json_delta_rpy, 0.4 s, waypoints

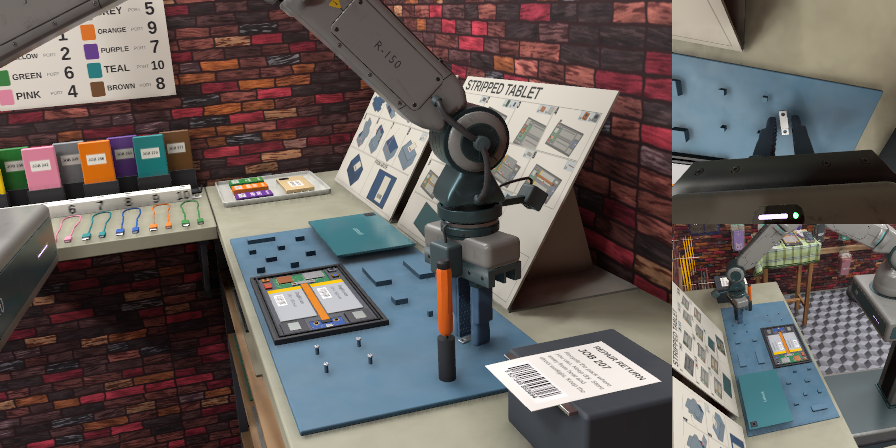R 671 -82 18, 0 0 -100, 31 -95 0, 19. Base. Camera 406 -747 359, 17 95 -28, 98 -19 -8

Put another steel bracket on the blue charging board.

{"arm": {"position": {"x": 0.1, "y": 0.0, "z": -1.1}, "rotation": {"roll": 0.1, "pitch": 0.1, "yaw": 0.0}, "grip": 0.12}}
